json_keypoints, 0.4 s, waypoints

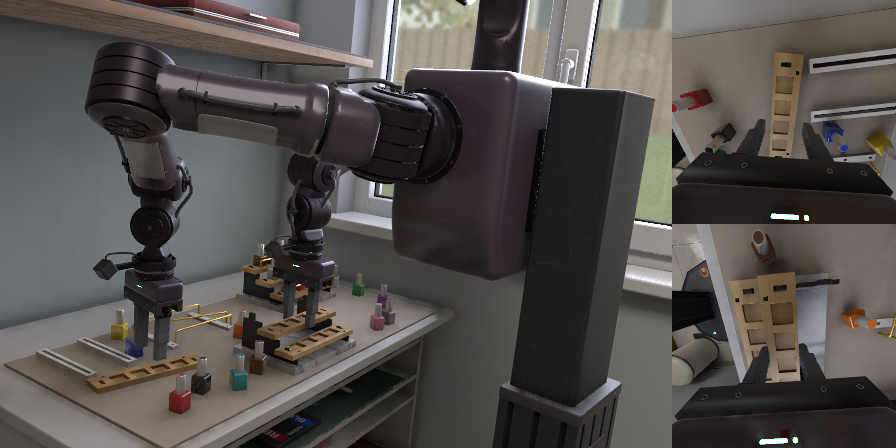R 396 12 71, 0 1 -100, 99 14 0, 41. L 464 293 57, 0 0 -100, 100 -7 0, 52. Base. Camera -401 857 470, 64 -75 -18, -74 -66 9
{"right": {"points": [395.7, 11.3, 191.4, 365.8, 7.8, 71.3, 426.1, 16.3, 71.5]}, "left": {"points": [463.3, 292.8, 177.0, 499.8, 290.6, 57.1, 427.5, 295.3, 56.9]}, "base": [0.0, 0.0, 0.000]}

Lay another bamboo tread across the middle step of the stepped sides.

{"right": {"points": [395.6, 12.0, 186.5, 368.2, 9.1, 66.4, 423.5, 16.9, 66.6]}, "base": [-0.2, 0.0, 0.000]}
